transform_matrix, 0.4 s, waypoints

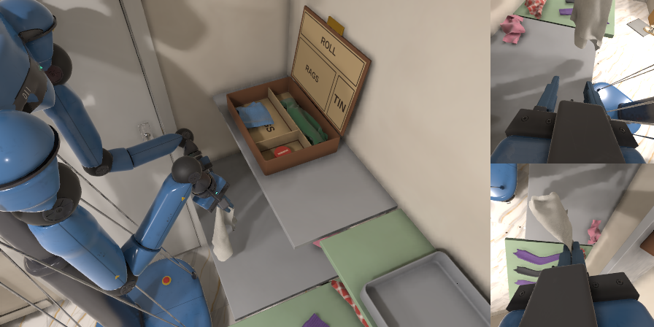R 413 -103 348, 38 -1 -92, 79 51 32, 6. L 401 110 171, 15 -80 -58, -99 -12 -9, 50. Base. Camera 303 -669 1196, 20 63 -75, 93 -36 -5
right matrix: -0.472 0.795 0.382 0.413 0.858 0.513 -0.008 -0.103 -0.202 0.324 -0.924 0.348; gripper: 0.006
left matrix: -0.001 -0.989 0.146 0.401 -0.587 -0.117 -0.801 0.110 0.809 -0.087 -0.581 0.171; gripper: 0.050
base: 0.000 0.000 0.000

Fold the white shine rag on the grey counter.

right matrix: -0.630 0.676 0.383 0.417 0.729 0.684 -0.008 -0.103 -0.267 0.274 -0.924 0.348; gripper: 0.000
left matrix: 0.002 -0.991 0.134 0.403 -0.567 -0.111 -0.816 0.106 0.823 -0.074 -0.563 0.169; gripper: 0.047
